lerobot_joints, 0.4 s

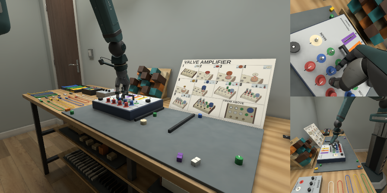R joints 13 64 89 14 0, 592 -105 87, -38 9 -92, 90 -20 -39, 12, tips 15 28 124, 15 66 125, 6 44 74. Torso joints 818. Base. Camera -104 -406 266, 94 23 -23, 24 -97 -1
{"j1.pos": 12.7, "j2.pos": 63.5, "j3.pos": 88.7, "j4.pos": 14.0, "j5.pos": 0.2, "grip.pos": 12, "thumb_x.pos": 14.9, "thumb_y.pos": 28.3, "thumb_z.pos": 124.1, "index_x.pos": 15.3, "index_y.pos": 65.8, "index_z.pos": 125.4, "middle_x.pos": 6.2, "middle_y.pos": 43.9, "middle_z.pos": 74.1, "t1.pos": 818.0, "forward.pos": 0.0, "left.pos": 0.0, "turn_left.pos": 0.0}

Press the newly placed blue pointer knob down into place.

{"j1.pos": 13.1, "j2.pos": 62.3, "j3.pos": 90.3, "j4.pos": 11.6, "j5.pos": 0.4, "grip.pos": 12, "thumb_x.pos": 14.7, "thumb_y.pos": 28.2, "thumb_z.pos": 124.1, "index_x.pos": 15.2, "index_y.pos": 65.4, "index_z.pos": 125.3, "middle_x.pos": 6.1, "middle_y.pos": 44.0, "middle_z.pos": 74.3, "t1.pos": 818.1, "forward.pos": 0.0, "left.pos": 0.0, "turn_left.pos": 0.0}
